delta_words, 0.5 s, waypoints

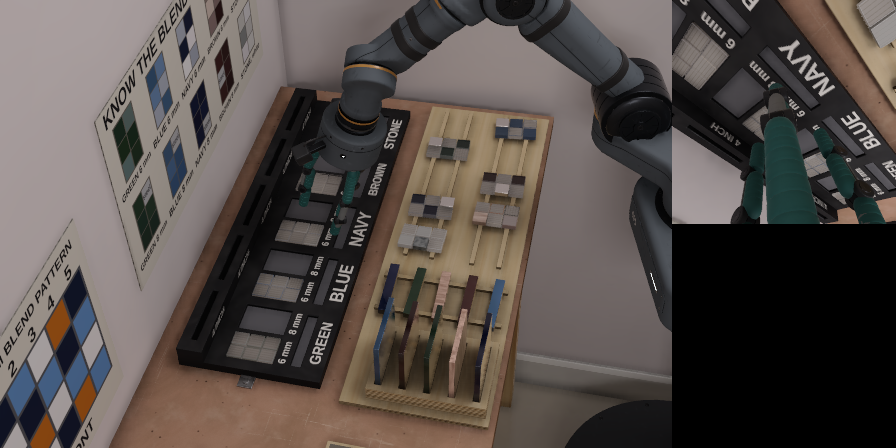R -87 1232 1299, -26 96 7, 93 27 -25, 70. Base. Camera 1309, -4 70 71, 100 6 0

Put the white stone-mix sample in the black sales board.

R right 134 down 5 near 19 cw 1 tipright 1 B500500500
